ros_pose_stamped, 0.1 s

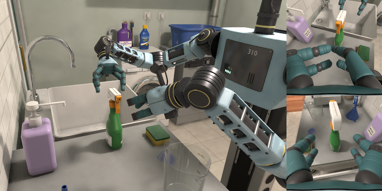R 534 -223 1079, 13 86 -50, 99 -15 0, 80, tips 19 -48 132, 19 48 131, -19 48 131, -19 -48 131. L 528 35 1117, 27 -80 -53, -95 -32 -1, 0, tips 1 0 133, 19 -13 105, -19 -12 106, -19 12 106. Camera 755 523 1393, -40 -82 -41, -91 42 5
right_pose: {position: {x: 0.5337, y: -0.2226, z: 1.0794}, orientation: {x: -0.656, y: -0.565, z: -0.380, w: 0.326}}
right_gripper: {position: 0.0797}
right_thumb: {thumb_x: 0.0186, thumb_y: -0.0479, thumb_z: 0.1316}
right_index: {index_x: 0.0186, index_y: 0.0480, index_z: 0.1313}
right_middle: {middle_x: -0.0186, middle_y: 0.0478, middle_z: 0.1310}
right_ring: {ring_x: -0.0186, ring_y: -0.0479, ring_z: 0.1312}
left_pose: {position: {x: 0.5283, y: 0.0348, z: 1.1166}, orientation: {x: 0.708, y: -0.514, z: 0.396, w: 0.279}}
left_gripper: {position: 0.0000}
left_thumb: {thumb_x: 0.0011, thumb_y: 0.0002, thumb_z: 0.1326}
left_index: {index_x: 0.0186, index_y: -0.0128, index_z: 0.1054}
left_middle: {middle_x: -0.0186, middle_y: -0.0122, middle_z: 0.1056}
left_ring: {ring_x: -0.0186, ring_y: 0.0122, ring_z: 0.1056}

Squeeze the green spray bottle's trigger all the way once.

right_pose: {position: {x: 0.5279, y: -0.2507, z: 1.0916}, orientation: {x: -0.655, y: -0.566, z: -0.378, w: 0.328}}
right_gripper: {position: 0.0802}
right_index: {index_x: 0.0186, index_y: 0.0486, index_z: 0.1311}
right_middle: {middle_x: -0.0186, middle_y: 0.0488, middle_z: 0.1305}
right_ring: {ring_x: -0.0186, ring_y: -0.0485, ring_z: 0.1312}
left_pose: {position: {x: 0.5262, y: 0.0377, z: 1.1221}, orientation: {x: 0.708, y: -0.514, z: 0.395, w: 0.281}}
left_thumb: {thumb_x: 0.0010, thumb_y: 0.0000, thumb_z: 0.1325}
left_index: {index_x: 0.0186, index_y: -0.0126, index_z: 0.1053}
left_middle: {middle_x: -0.0186, middle_y: -0.0124, middle_z: 0.1059}
left_ring: {ring_x: -0.0186, ring_y: 0.0124, ring_z: 0.1059}
